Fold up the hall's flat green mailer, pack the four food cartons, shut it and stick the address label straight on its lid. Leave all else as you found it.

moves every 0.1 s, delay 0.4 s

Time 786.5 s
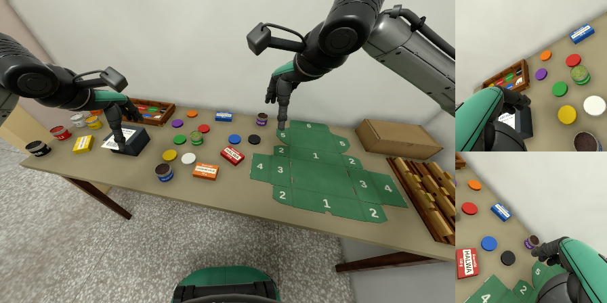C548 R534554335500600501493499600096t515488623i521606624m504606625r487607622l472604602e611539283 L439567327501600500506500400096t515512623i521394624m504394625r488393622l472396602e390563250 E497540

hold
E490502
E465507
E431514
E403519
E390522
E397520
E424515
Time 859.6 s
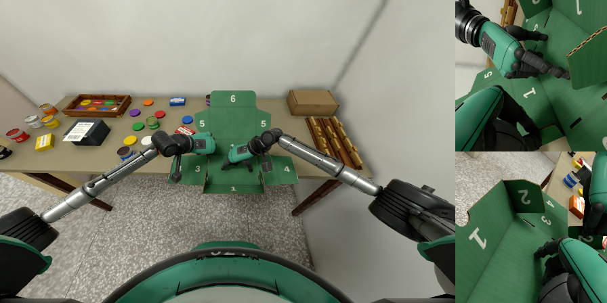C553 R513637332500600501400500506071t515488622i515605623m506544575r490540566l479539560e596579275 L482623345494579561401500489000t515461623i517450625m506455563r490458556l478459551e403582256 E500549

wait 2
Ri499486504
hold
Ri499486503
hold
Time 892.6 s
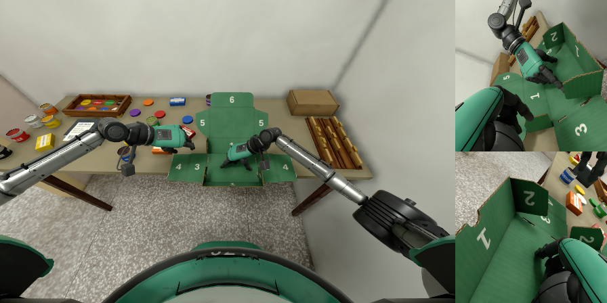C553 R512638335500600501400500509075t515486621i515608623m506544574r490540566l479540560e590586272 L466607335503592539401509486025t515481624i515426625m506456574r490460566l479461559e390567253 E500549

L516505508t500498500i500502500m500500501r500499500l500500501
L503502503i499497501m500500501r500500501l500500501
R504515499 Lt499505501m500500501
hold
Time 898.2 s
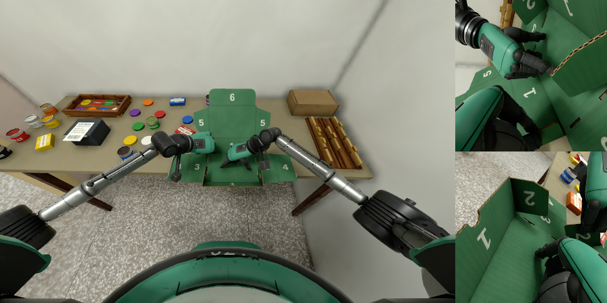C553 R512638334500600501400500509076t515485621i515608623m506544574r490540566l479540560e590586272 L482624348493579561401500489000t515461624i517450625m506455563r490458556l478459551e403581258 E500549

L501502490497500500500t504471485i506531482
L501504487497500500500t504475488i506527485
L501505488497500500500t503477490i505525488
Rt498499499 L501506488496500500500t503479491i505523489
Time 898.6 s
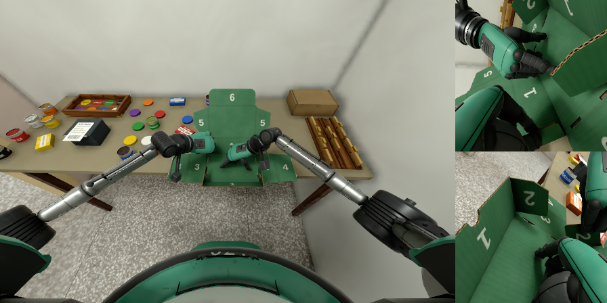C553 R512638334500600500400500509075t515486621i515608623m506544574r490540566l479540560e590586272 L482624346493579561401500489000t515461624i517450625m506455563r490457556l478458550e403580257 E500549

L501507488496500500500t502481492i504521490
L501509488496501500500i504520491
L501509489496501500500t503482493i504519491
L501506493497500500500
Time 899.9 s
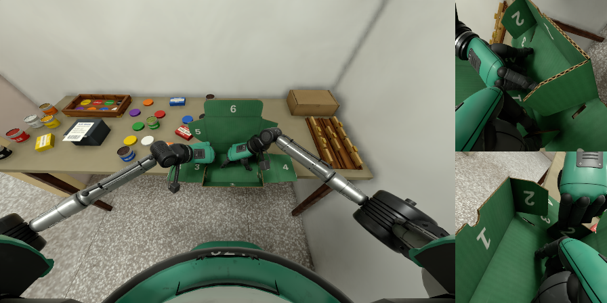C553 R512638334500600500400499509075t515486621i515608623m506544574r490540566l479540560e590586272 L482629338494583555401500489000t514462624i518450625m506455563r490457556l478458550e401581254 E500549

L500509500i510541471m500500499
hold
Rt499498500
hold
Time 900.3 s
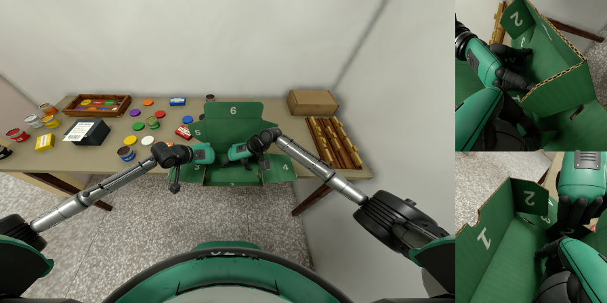C553 R512638335500600501400499509075t514486620i515608623m506544574r490540566l479540560e590586272 L482630338494583555401500489000t514461624i517450625m506455563r490457556l478458551e401581254 E500549

hold
R505495500499500496500t500510502i500493502 L500509501
R506474499t501516503i500487503
R507457498503500499500t501516503i500488502 Lt508459475i510541470
R511453493506500502500t501510502i500492500
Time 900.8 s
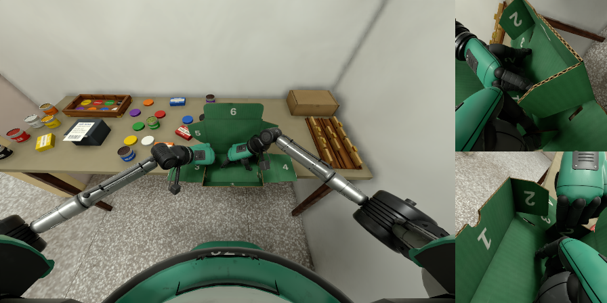C553 R512638334500600501400500509075t514486621i514608623m506544574r490540566l479540560e590586272 L482630338494583556401500489000t514461624i517450625m506455562r490457556l478458551e401581254 E500549

R517456487509500504500t500508501
R520460484511500506500t500501498i500493499
R521468485512500507500t500500498i500491500 L499508500
R520478486512500507500t500505499i500490499
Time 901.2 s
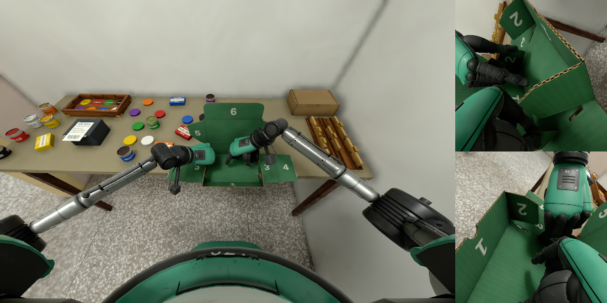C553 R516623332501600505400500509051t515502626i515592626m506544574r490540566l479540560e597582270 L482630338494583555401501489000t514461624i517450625m506455562r490457556l478458551e401581253 E500549

R518488486513500507500t500511500i500489500
R516495487513500507500t500511500i500489500
R515499487513500507500t500511500i500495500
R515501487514500507500t500509500i500495500
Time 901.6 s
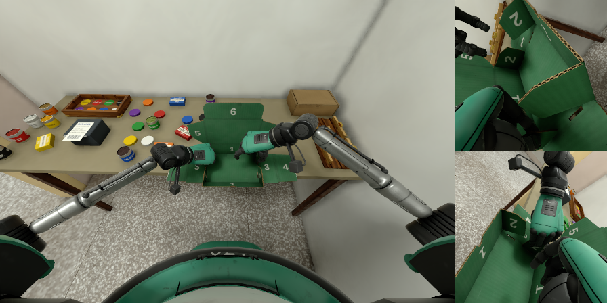C553 R524609326491597523401489508042t515506624i515582626m506544574r490540566l479540560e612577259 L482630338494583555401501489000t514461624i517450625m506455562r490457556l478458551e401581253 E500549

R515502487514500507500t501514498i502483496m500500499r500500499l500500499
R514502488513500507500t500499500i500498500m500500501r499500500l500499500
R513503490511500506500t500499500i500500501m500500501
R510505491509500504500t500497501i499507502
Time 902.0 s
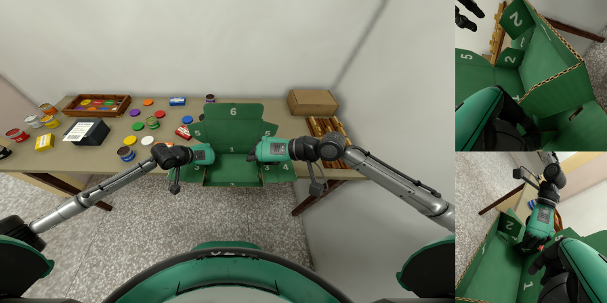C553 R531607321481589542403477505024t515520624i515573625m506544574r490540566l479540560e623568244 L482630338494583555401501489000t514461624i517450625m506455562r490457556l478458551e401581253 E500549

R507507493507501503500
R504509494504501502500t500501500r501500500
R502510495
R501510496
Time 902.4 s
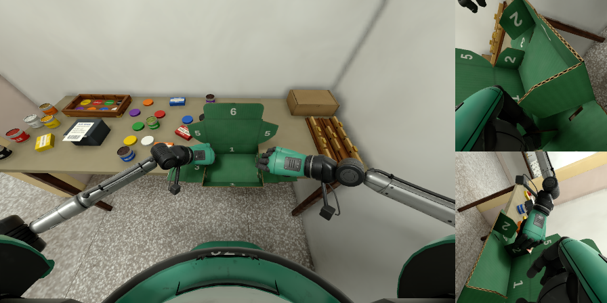C553 R536608316474578557405468500019t515522624i515569626m506544575r490540566l479539560e630554236 L482630338494583555401501489000t514461624i517450625m506455562r490457556l478458551e401581253 E500549

R500507498
hold
hold
hold
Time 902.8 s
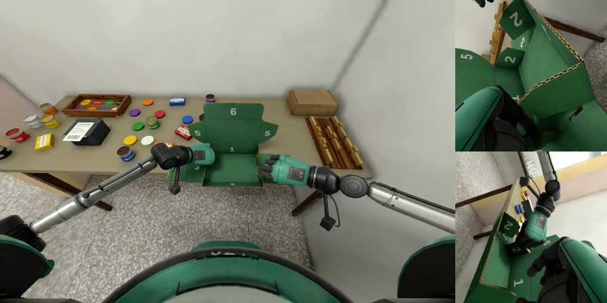C553 R537612314473576559406467500019t515523624i515570626m506544575r491540566l479539560e631554233 L482630338494583555401501489000t514461624i517450625m506455562r490457556l478458551e401581253 E500549

hold
hold
R501501502
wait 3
R497508510497498501500
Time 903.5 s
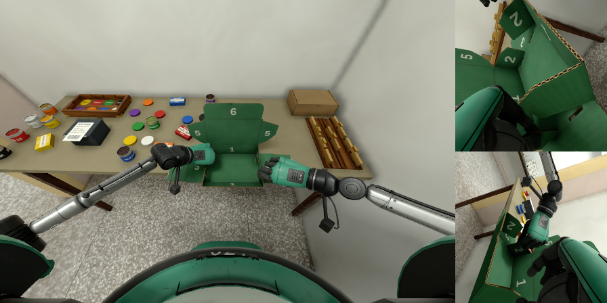C553 R537612314473576559406467500019t515523624i515570626m506544575r491540566l479539560e630554233 L482630338494583555401501489000t514461624i517450625m506455562r490457556l478458551e401581253 E500549

R495517518493497502500
R495520518493498502500
R498519515495499501500
R499518512
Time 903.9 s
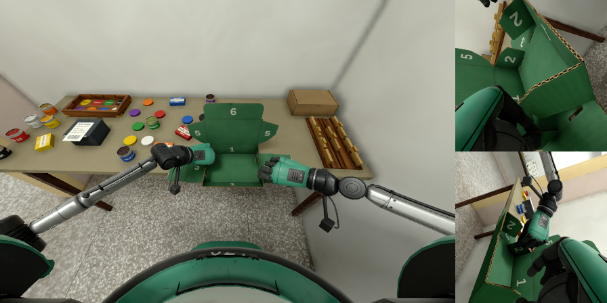C553 R537612314473576559406467500019t515523624i515570626m506544575r491540566l479539560e629558233 L482630338494583555401501489000t514461624i517450625m506455562r490457556l478458551e401581253 E500549

R500517510
R500511506
hold
hold
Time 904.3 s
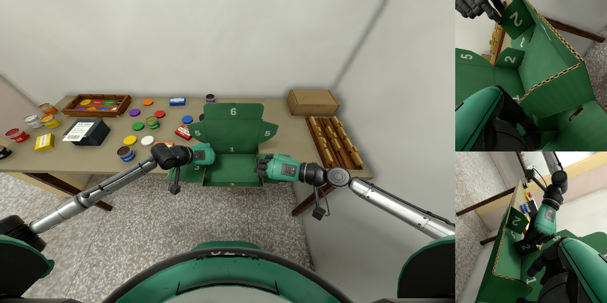C553 R535621321469580551407464500019t515523624i515570626m506544575r491540566l479539560e623570235 L482630338494583555401501489000t513461624i517450625m506455562r490457556l478458551e401581253 E500549

hold
Rt500505500i500493500
hold
Ri500493499
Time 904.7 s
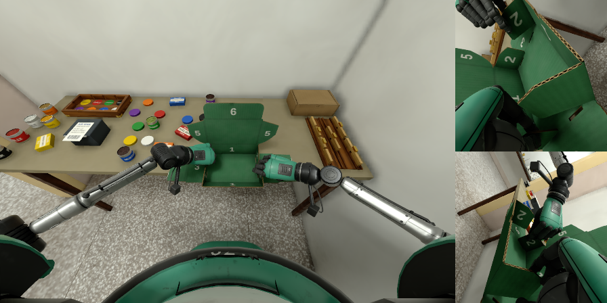C553 R535624323469580551407465500019t515523624i515570626m506544575r491540566l479539560e621573236 L482630338494583555401501489000t513461624i517450625m506455562r490457556l478458551e401581253 E500549

Rt500504500i501493499
Rt500504500i501494500
Rt500504500
Rt500504500i500496500
Rt499504500i500495500
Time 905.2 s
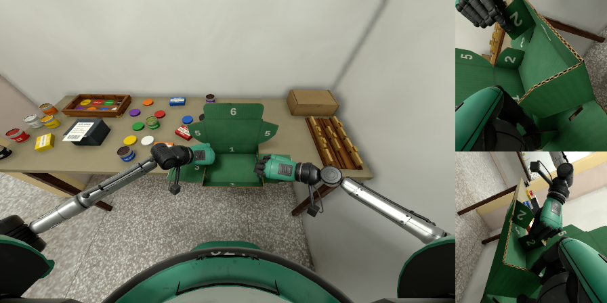C553 R535624322470580551406465500009t515528624i515562625m506544575r491540566l479539560e621573236 L482630338494583555401501489000t513461624i517450625m506455562r490457556l478458551e401581253 E500549

Rt499504500i500495500
Rt500505500i501495500
Rt500505500
Rt500503500
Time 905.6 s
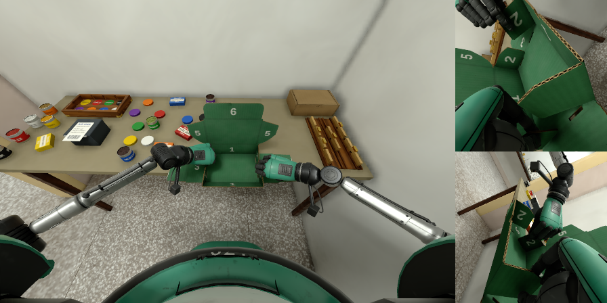C553 R535624322470580551406465500003t515533624i516557626m506544575r491540566l479539560e621573236 L482630338494583555401501489000t513461624i517450625m506455562r490457556l478458551e401581253 E500549

Rt501505498i501493497m500500499
Rt502510496i502487495m500500497r500500497l500501498
Rt502515494i503485494l501500497
Ri502487495m500500497r500500497l501501497
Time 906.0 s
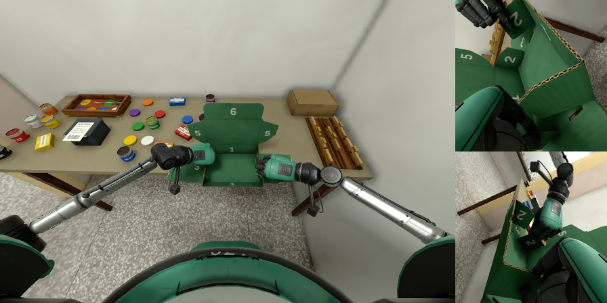C553 R535624322470580551406465500000t515536625i517554626m506544575r491540566l479539560e621573236 L482630338494583555401501489000t513461624i517450625m506455562r490457556l478458551e401581253 E500549

Rm500500497r500500497l501501497
Rm500500497
Rm500500497r499500497l500500498
Rm500500497r499500497l500500498
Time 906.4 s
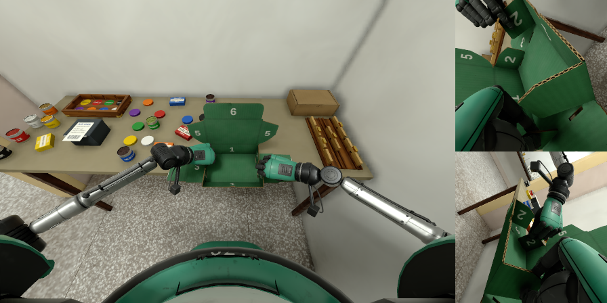C553 R535624322470580551406465500000t515538624i519551625m506544572r491540563l479539557e621573236 L482630338494583555401501489000t513461624i517450625m506455562r490457556l478458551e401581253 E500549

hold
R500501504496500500500m500500497r500501497l500501498
R500503509489500500500
R500504512483500500500m500500497l500501498
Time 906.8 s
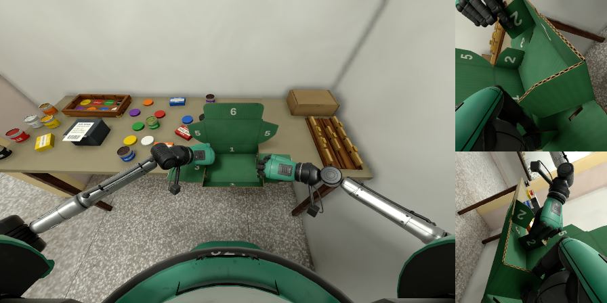C553 R535625322470580551406465500000t514538624i517551625m507544568r490540560l479540554e621573236 L482630338494583555401501489000t513461624i517450625m506455562r490457556l478458551e401581253 E500549

R500506513481500500500
R500507512481500500500t503513496m500501498r500502499l500501499e492506525
R501509511482500500500
R500510511482500500500
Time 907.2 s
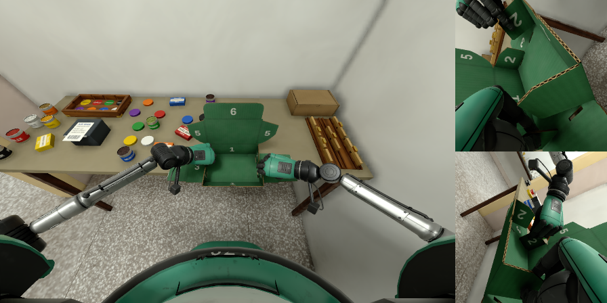C553 R535625324470585543406465504000t514538624i517551625m507544565r490541557l478541552e620574241 L482630338494583555401501489000t513461624i517450625m506455562r490457556l478458551e401581253 E500549

R500512511481500500500
R500511508485500499500
R500508503
hold
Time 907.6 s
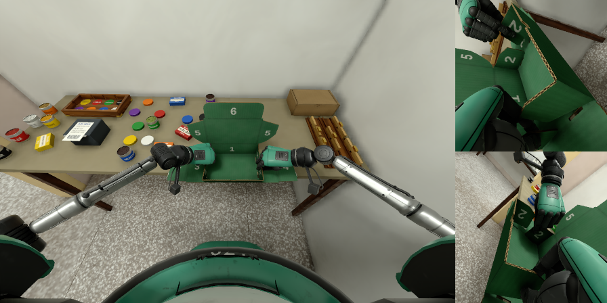C553 R535627328471594518406468513000t514538624i517551625m507545563r490542556l478542551e616576251 L482630338494583555401501489000t513461624i517450625m506455562r490457556l478458551e401581253 E500549

hold
Rt505515494i503483492
R500506499t506524489i505474486m500500501
R500508499t507527487i506471484
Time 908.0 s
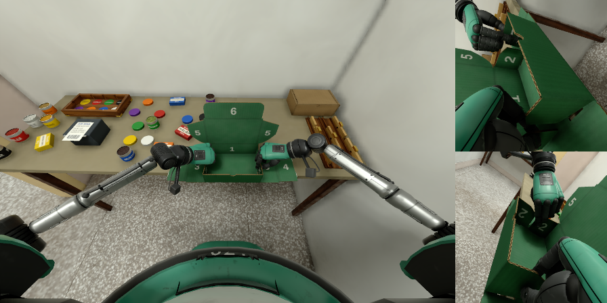C553 R535630330472596503406472518000t514539624i517551625m507545563r490542556l478542551e612578256 L482630338494583555401501489000t513461624i517450625m506455562r490457556l478458551e401581253 E500549

R500508498
R500508498i506470484m500500499
R500508498
R500508498
hold
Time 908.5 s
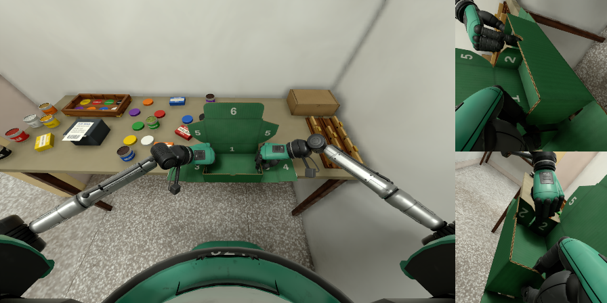C553 R535630331472596503406472518000t514540623i517551625m507545563r490542556l478542551e612578256 L482630338494583555401501489000t513461624i517450625m506455562r490457556l478458551e401581253 E500549

hold
R500508498
R500509498
R500510498
hold
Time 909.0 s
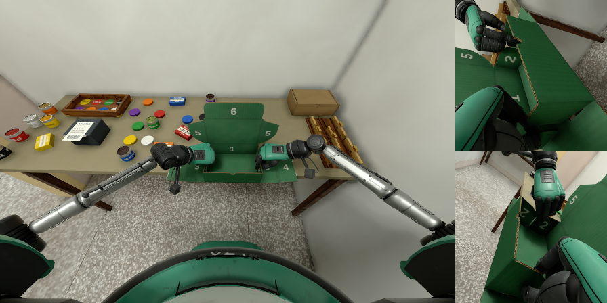C553 R535631331472596503406472518000t514541623i517551626m507545562r490542556l478542551e612578256 L482630338494583555401501489000t513461624i517450625m506455562r490457556l478458551e401581253 E500549

hold
R500510498
hold
hold
R500510498497499501500
R500511499493499501500
R500511499492500500500t505525488i506470483
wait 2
L499509500
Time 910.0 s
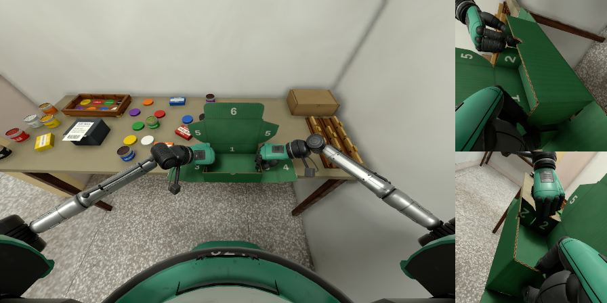C553 R535631331471596497406472519000t513541623i517551626m507545562r490542556l478542551e611579258 L482630338494583556401501489000t513461624i517450625m506455562r490457556l478458551e401581253 E500549

R500510499498499500500
R500510499497499500500
R500510499497500500500
hold
hold
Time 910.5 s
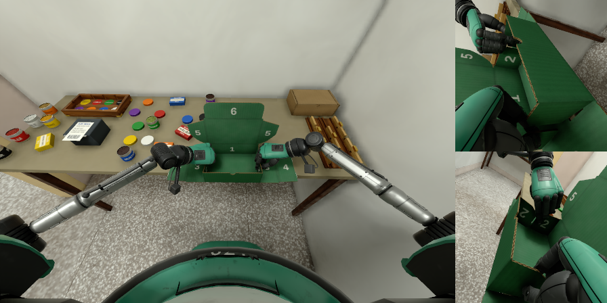C553 R535631331472596495406473520000t513541622i517552625m507545562r490542556l478542551e610579259 L482630338494583556401501489000t513461623i517450625m506455562r490457556l478458551e401581253 E500549

L499508500t507468483i507533480
Lt502488496i502512495
L499507500t500501500i500499500
Lt500501500i500499500
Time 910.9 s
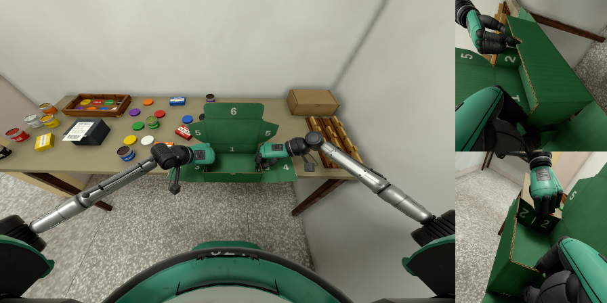C553 R535631331471596493406473521000t513541622i517552625m507545562r490542556l478542551e610579259 L482630338494583556401501489000t513461624i517450625m506455562r490457556l478458551e401581253 E500549

L499505501t501502500i500499500
L500500500t501502500i500498500
L501490494t501505500i499493500m500500502r500501501l500501501
L501480487t502511500i499487499r500501502
L501475484t502512500i499485500m500501507r500502506l501501503
L499475484499500499500t501507500i499489500m500501504r500501504l501502506
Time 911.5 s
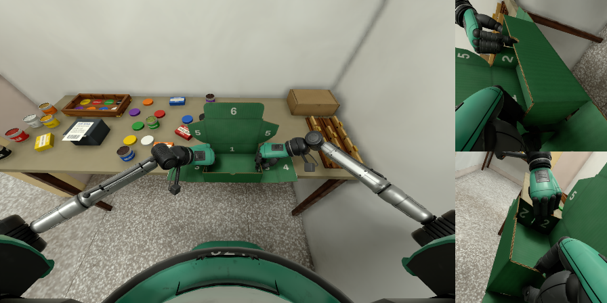C553 R535631331471596493406473521000t513541622i517551625m507545562r490542556l478542551e610579259 L482630337494584554401500489000t513465624i517447625m506455563r490457556l478458551e401581253 E500549

L492480486496499496500m500501507r500501507l501501504
L482486489494498493500m500500505l500500503
L472491491491497489500m500500505r500501503l500500502
L465495493489497486500r500500502
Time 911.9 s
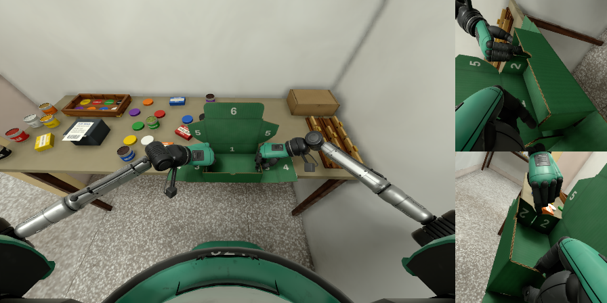C553 R535631331471596493406473521000t513541622i517551625m507545562r490542556l478542551e610579259 L482620330495584554401501489017t515475624i515431625m506456568r490459561l478460556e397578251 E500549

L463497494488496485500
L462497494487496486500l501500501
L462497494487496486500
L462497494488495485500l500501501
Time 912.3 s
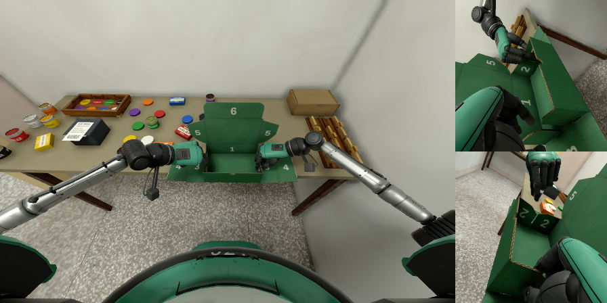C553 R535631331471596493406473521000t513541622i517551625m507545562r490542556l478542551e610579259 L472617325506590544402514485017t515475624i515430625m506457574r490460565l478460558e387566244 E500549

L462498493488495485500
L465498494488496486500
L479498497493498490500
hold
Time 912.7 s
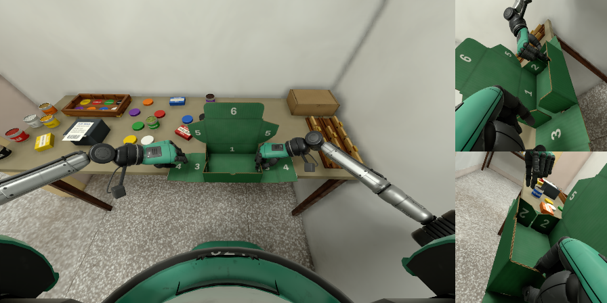C553 R535631331471596493406473521000t513541622i517551625m507545562r490542556l478542551e610579259 L456615321523593529408531475017t515475624i515430625m506457574r490459566l479461559e380551237 E500549

Ll501500500
L501500501
hold
hold
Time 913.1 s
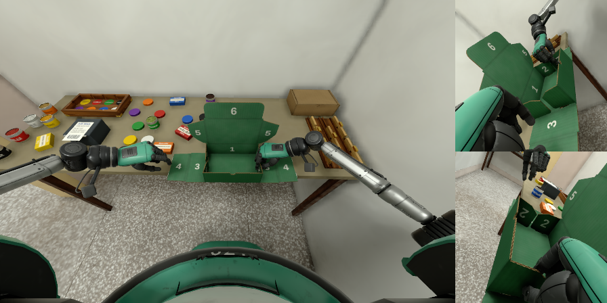C553 R535631331471596493406473521000t513541622i517551625m507545562r490542556l478542551e610579259 L447614319535591521414541468017t515475624i515430625m506457574r490459566l478461560e379547234 E500549

Lt500504501i500495501m499500504
Lt500515502i500485502m499496521
Lt500527501i503473501m498473543
L500500501499500500500t500531498i507471498m499448545
Lt500523497i508480497m500449528
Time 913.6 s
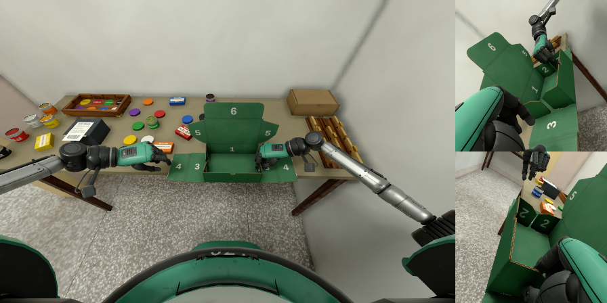C553 R535631331471596493406473521000t513541622i517551625m507545562r490542556l478542551e610579259 L447614319535591521414541468018t515476624i515429625m506457575r490459566l479461560e379547234 E500549

Lm502462508
Lm502482500
hold
hold
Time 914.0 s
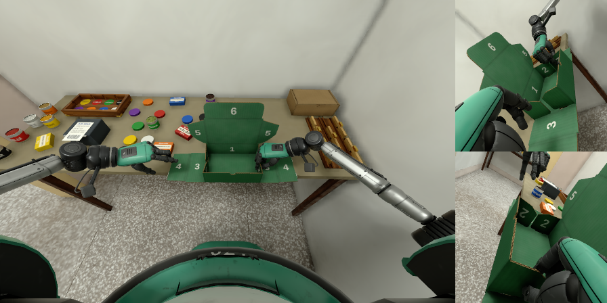C553 R535631331471596493406473521000t513541622i517551625m507545562r490542556l478542551e610579259 L447614319535591521414540468089t515508624i521397625m505412625r490459566l479461560e379547234 E500549

R500510498502499500500
R500510497504499500500
R500510497503500500500
hold
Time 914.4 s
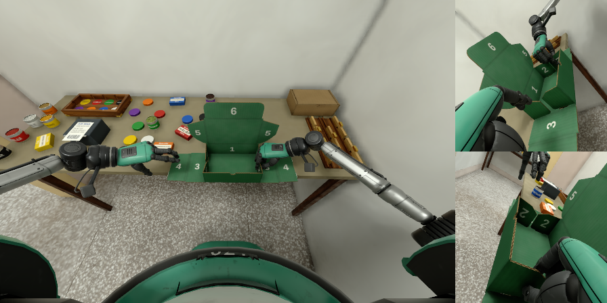C553 R535631331471596494406473521000t513541622i517551625m507545562r490542556l478542551e610579259 L447614319535591521414540468096t515512623i523395625m506394625r490459566l479461560e379547234 E500549

hold
hold
R500510498498499500500
R500510499497499500500
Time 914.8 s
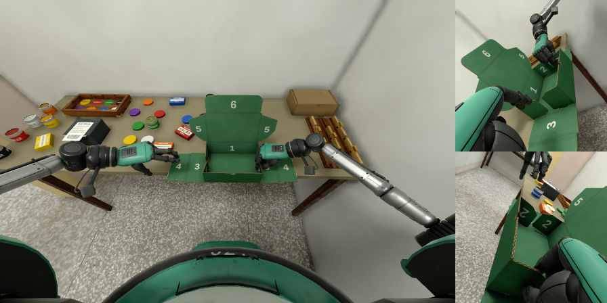C553 R535631331471596498406472520000t513541622i517551625m507545562r490542556l478542551e611579257 L447614319535591521414540468096t515512623i523395625m506394625r490459566l479461560e378547234 E500549

R500510499497500500500
L501501502
hold
R500510498
L500501500501500499500t500497501i500503501m500503500
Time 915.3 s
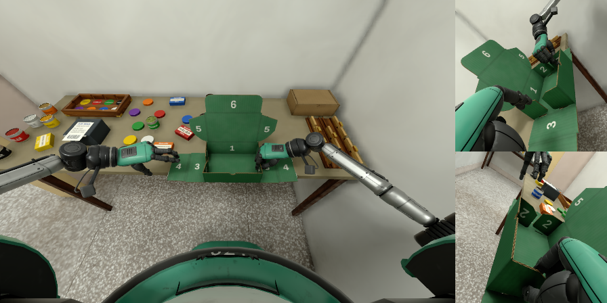C553 R535631331471596497406473520000t513541622i517551625m507545562r490543556l478542551e610579258 L447614319535591521414540468096t515512623i523395625m506394625r490459566l479461560e379547234 E500549

L499505496503498494500t500492502i500509501m500508500e501506490
L497510491505496488500t500489501i500512501m500512500e504517480
L495515488506495485500t500488501i500510500m500512500e509531471
L494517488506495484500t500490500i500509499m500512500e515541467
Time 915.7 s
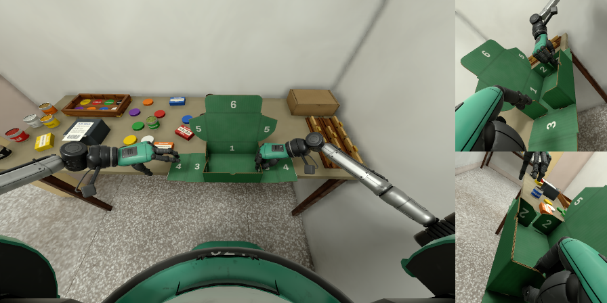C553 R535631331471596497406473520000t513541622i517551625m507545562r490543556l478542551e611579258 L447614319535591521414541468096t515512623i523395625m506394625r490459566l479461560e379547234 E500549

L495517488506496484500t500490500i500510500m500512500e522545467
L496517488506496485500t500490500i500511500m500511500e527545469
L496520489505496485500t500490500i500505500m500505500e532544475
L496525491504496485500t500497500i500504500m500504500e535543484
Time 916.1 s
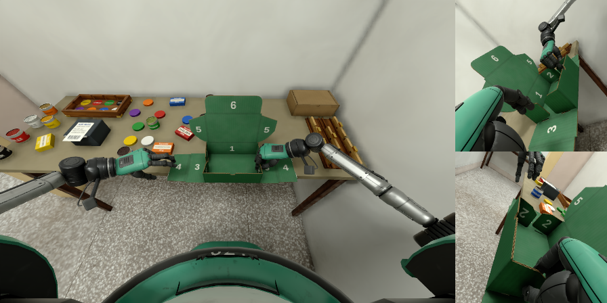C553 R535631331471596497406473520000t513541622i517551625m507545562r490543556l478542551e611579258 L446619315551580532427560467074t515498625i523410626m506409625r490459566l479461560e382559223 E500549

L499530499504497486500t500498500e539543497
L502535505504498488500e541543509
L506525514502499493500t501489499i500506499m500506499r500500498l500499498e533532516
L508512518500499497500t501500500i500501500m500501500r500501500l500499500
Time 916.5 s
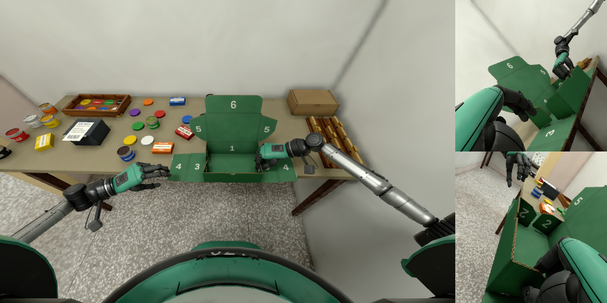C553 R535631331471596497406473520000t513541622i517551625m507545562r490543556l478542551e610579258 L444627310565563542445577469054t515487625i523419626m506419625r490459566l479461560e396578213 E500549

L505503514t500501500i500499500m500499500
Lt500504500r500500501l500500501
hold
hold
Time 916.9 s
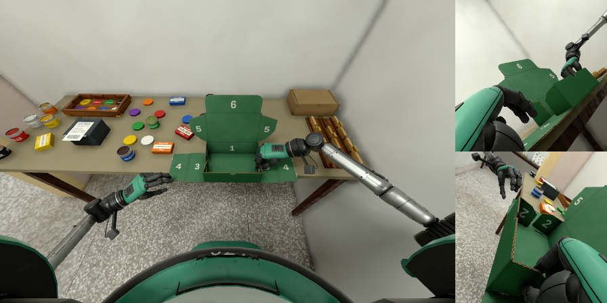C553 R535631331471596497406473520000t513541622i517552625m507545562r490543556l478542551e610579258 L446637314571553546456585472044t515482624i523424625m506424625r490460565l479461559e409591218 E500549

hold
hold
hold
L500500500
